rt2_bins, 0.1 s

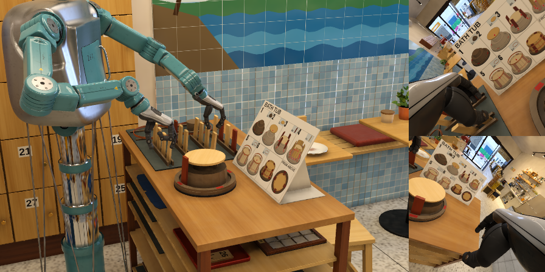R 405 -265 262, 0 0 -100, 99 14 0, 34, tips 15 13 124, 16 80 125, 6 44 75. L 529 213 175, -5 0 -100, -86 -51 4, 30, tips 15 -24 125, 21 -69 125, 4 -69 125. Base. Camera 736 -1860 864, -11 94 -33, 99 11 -1

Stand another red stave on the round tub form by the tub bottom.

0 128 128 128 128 128 128 165 128 128 128 128 128 128 128 128 128 131 146 128 129 128 127 175 128 128 128 128 128 128 128 128 128 128 128 128
